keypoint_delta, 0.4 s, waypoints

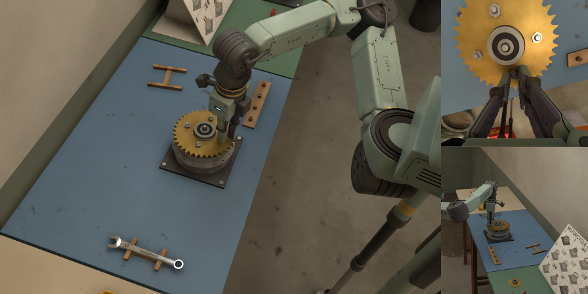R 73 794 662, 0 100 0, 58 0 81, 13. Base. Camera 903, 6 79 61, 100 -8 0

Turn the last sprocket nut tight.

R498500499478500505524500494 B500500500
